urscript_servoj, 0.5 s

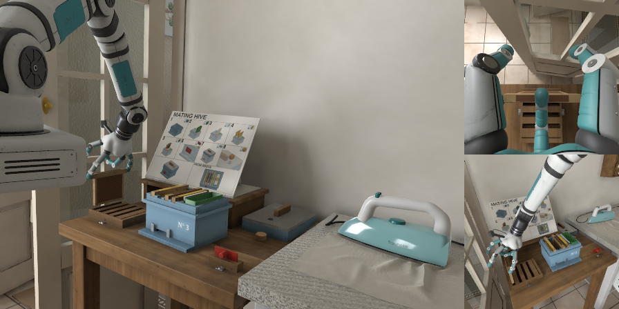R joints -45 51 88 57 37 36, 442 559 966, -16 55 -82, 75 -47 -46, 107, tips 0 -80 147, 76 -24 147, 51 67 147, 12 -16 109, -77 -26 147. Torso joints 793. Base. Camera -25 -698 1227, 63 76 -15, 77 -63 5
servoj([-0.7811, 0.8867, 1.5385, 0.9969, 0.6475, 0.6312])
rq_move(82)
set_thumb([0.000, -0.080, 0.147])
set_index([0.076, -0.024, 0.147])
set_middle([0.051, 0.067, 0.147])
set_ring([0.012, -0.016, 0.109])
set_little([-0.077, -0.026, 0.147])
set_torso([0.793])
set_base([0.000, 0.000, 0.0000])

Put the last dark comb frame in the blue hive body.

servoj([-0.7808, 0.8726, 1.5412, 0.9825, 0.6547, 0.6476])
rq_move(106)
set_thumb([0.000, -0.081, 0.147])
set_index([0.076, -0.024, 0.146])
set_middle([0.041, 0.057, 0.150])
set_ring([0.012, -0.016, 0.110])
set_little([-0.064, -0.019, 0.150])
set_base([0.000, 0.000, -0.0001])
